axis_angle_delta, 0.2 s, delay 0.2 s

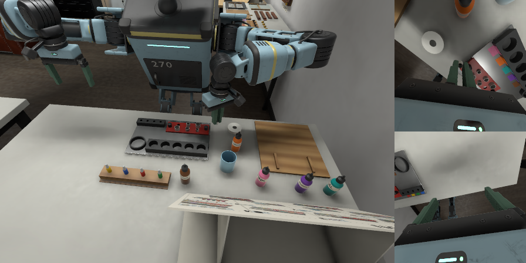R 380 -294 190, 0 0 -100, 0 -100 0, 110. L 386 214 67, 1 1 -100, 57 -82 0, 11. Base. Camera 925 183 543, -70 -5 -71, -10 100 2

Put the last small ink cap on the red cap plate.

right position: 0.0 0.0 0.0
left position: -1.1 -10.1 -0.4; rotation: -0.02 0.02 -1.00 16.5; gripper: 0.0
